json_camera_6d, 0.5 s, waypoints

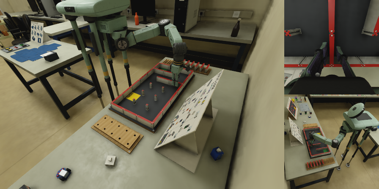R 242 -88 974, 8 76 64, 57 -56 60, 25. Base. Camera 1382, -7 -77 -64
{"arm": {"position": [0.242, -0.088, 0.974], "rotation": [-0.815, -0.321, 0.483, 0.575, -0.559, 0.598], "gripper": 0.025}, "base": [0.000, 0.000, 0.000]}

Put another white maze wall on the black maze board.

{"arm": {"position": [0.255, -0.152, 0.974], "rotation": [-0.695, -0.417, 0.586, 0.715, -0.490, 0.499], "gripper": 0.025}, "base": [0.000, 0.000, 0.000]}
